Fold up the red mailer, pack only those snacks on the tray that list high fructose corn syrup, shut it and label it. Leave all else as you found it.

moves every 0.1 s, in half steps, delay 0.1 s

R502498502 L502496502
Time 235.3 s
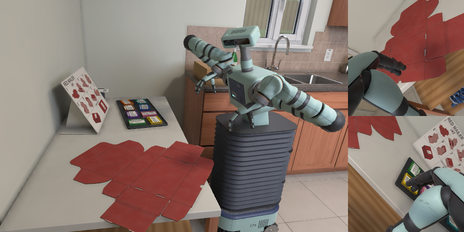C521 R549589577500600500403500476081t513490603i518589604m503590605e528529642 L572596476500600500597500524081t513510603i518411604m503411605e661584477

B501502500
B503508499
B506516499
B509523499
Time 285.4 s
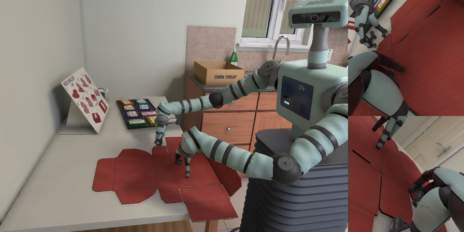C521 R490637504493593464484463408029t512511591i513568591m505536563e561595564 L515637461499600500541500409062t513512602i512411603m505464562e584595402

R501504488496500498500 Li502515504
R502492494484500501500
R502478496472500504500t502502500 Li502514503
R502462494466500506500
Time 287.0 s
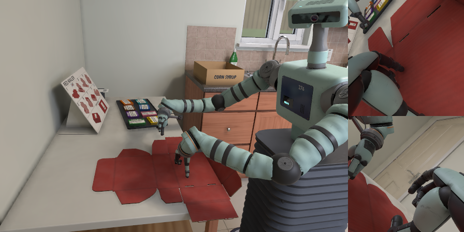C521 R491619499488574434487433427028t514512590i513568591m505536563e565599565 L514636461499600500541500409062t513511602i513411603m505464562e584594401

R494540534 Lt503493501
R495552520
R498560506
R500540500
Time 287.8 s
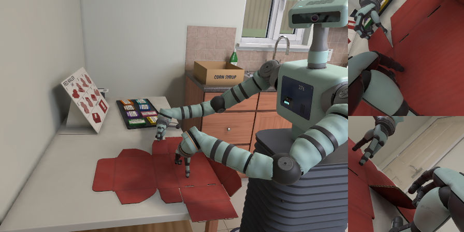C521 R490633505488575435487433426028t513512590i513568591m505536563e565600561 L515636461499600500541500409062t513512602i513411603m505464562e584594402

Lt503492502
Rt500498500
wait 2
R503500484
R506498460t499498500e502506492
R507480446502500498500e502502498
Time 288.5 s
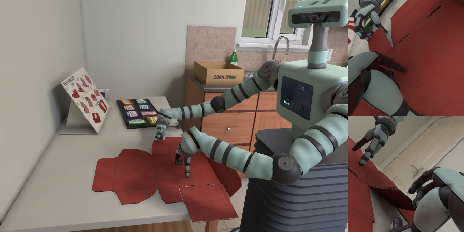C521 R490633502488575435487434426029t513510591i513568591m505536562e565601560 L514636461499600500541501409062t513512602i513412604m505464562e584595401

R509454445508500498500
R509448443516500497500
R510460435526500496500t501501500
R510480427532500494500
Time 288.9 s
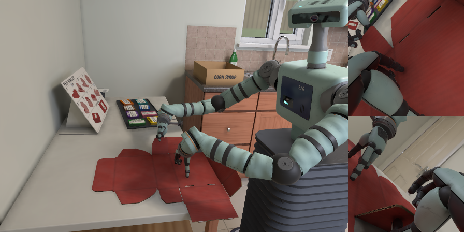C521 R492624489490583445486444418030t512510591i513568591m505536563e563598562 L514636461499600500541501409062t513512602i513412604m505464562e584594401

R510500425534500494500
R510520431534500494500
R509536439532500494500t500501500
R507546452532500494500
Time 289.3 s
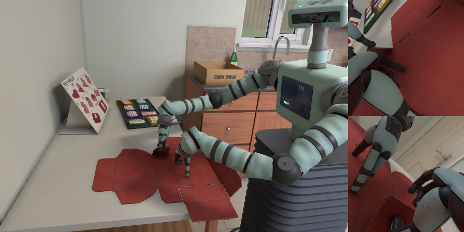C521 R495627476494593465484464408029t513511591i513568591m505536563e558593556 L514636461499600500541500409062t513512602i513412604m505464562e584594402

R506548468532500494500 Li501515503
R503534484522500497500t500501499
R500516492
R498488508500500500500
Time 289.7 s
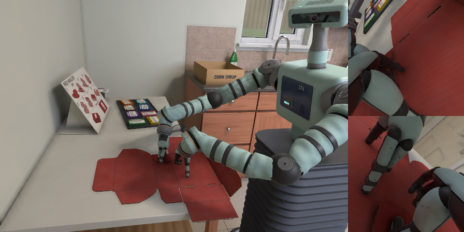C521 R496636471497598483483483403028t513512590i513568591m505536563e555589546 L514636461499600500541500409062t513512602i513412604m505464562e584594402

R495458524494500500500
R491444547492500500500t500499500
R490448565490500501500
R488466571492500500500
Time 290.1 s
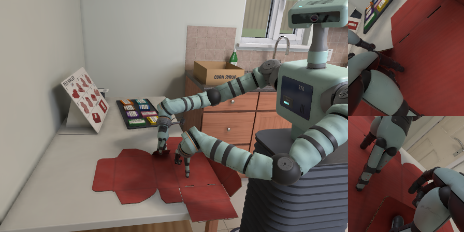C521 R494626480496597478483478404028t513512590i513568591m505536563e555587556 L514636461499600500541501409062t514512602i513412604m505464562e584594402

R488492567496500500500
R499480544496498500500
R517444513492494500500e500482534
R539438482500490500500
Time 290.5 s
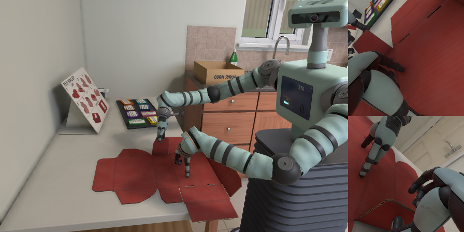C521 R494619489496596473485473405028t513512590i513568591m505536563e556586565 L514636461499600500541501409062t513512602i513412604m505464562e584595401

R558462459518490497500
R548484461520494497500
R523494481 Li501514503
R506498496502498498500
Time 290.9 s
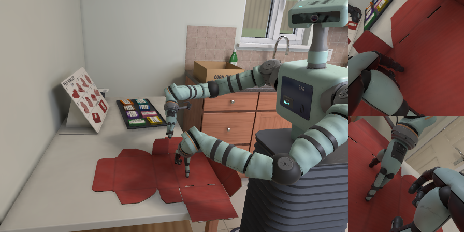C521 R504614483497599483489483402028t513512590i513568591m505536563e554581566 L514636461499600500541501409062t513512602i513412604m505464562e584594402

Lt503492501
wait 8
Lt502492502
hold
Li500515503
Lt503491502
hold
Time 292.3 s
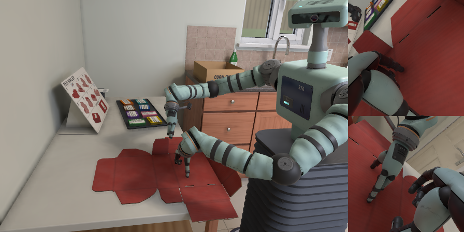C521 R504614483498599483490483402028t513512590i513568591m505536563e554581566 L515636461499600500541500409062t513512602i513412604m505464562e584595401

hold
hold
hold
hold
Li501515503
hold
Lt503490502
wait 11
Lt503490503i502515504
hold
hold
Li501514503
Lt502490502
hold
hold
Lt502492501
Rt500499502i500501503m500500501
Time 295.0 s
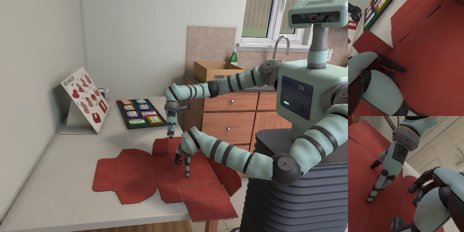C521 R504614483498599483490483402028t513511590i513568591m505536563e554581566 L515636461499600500541500409061t513511602i513412604m505464562e584594401

Rt502494509i500507510m499502515 Lt502493501
Rt501487513i502515513m498518534
Rt499482510i504517509m498538538
Rt501485504i505512502m499546526
Rt500491500m500536509
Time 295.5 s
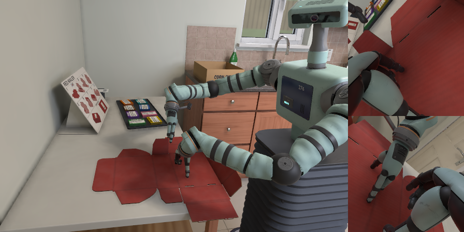C521 R504614483498599483490483402065t513496604i515586605m503561602e554581566 L514636461499600500541500409062t513512602i513412604m505464562e584594401

Rt499496500m500520501
hold
Rt499499500 Lt502493501
hold
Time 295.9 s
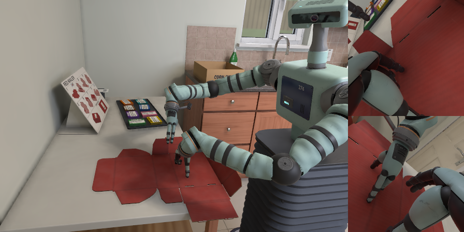C521 R504614483498599483490483402081t513489603i518589604m503589606e554581566 L515636461499600500541500409062t513512602i513412604m505464562e584594401

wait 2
L515486477t502493503i501515504
L526454456t500489502i500513499
L538444436502498500500t499487495i499510489
R510496493502500500500 L554454421504496502500t498485487i499505486
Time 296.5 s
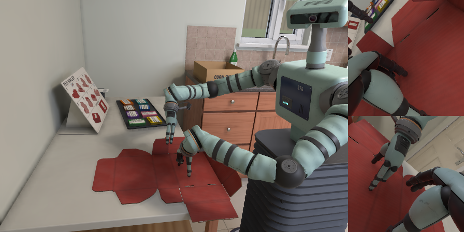C521 R503614483499599483489483402081t513489603i518589604m503589606e554581566 L517631455500600500541500409045t514503604i513426606m505464562e588593391

R532504466512498499500 L565470416506490506500i500504488e572510422
R551516439522498499500 L567482418512482507500t499496492i500501494e592520427
R548538437522498499500 L566492422517476509500t500498497i500502498
R537560452518498499500 L562498428519474511500t500497500i500504499
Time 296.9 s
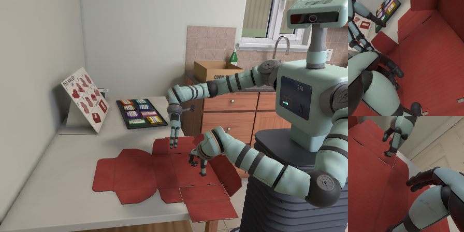C521 R510617475499600494490494401081t513489603i518589604m503589606e552580559 L530625438493600507550509414030t513490592i513431591m505464562e607596375

R521578475 L562502436519474511500t501489499i502512497m500500498
R508584494502500500500 L565502440519474513500t500498499i500502500m500499500
R504570504 L571502446517472513500t500503499i499496501m500500501e627520481
R504548504500500500500 L580504455515472511500m500500501e630518494
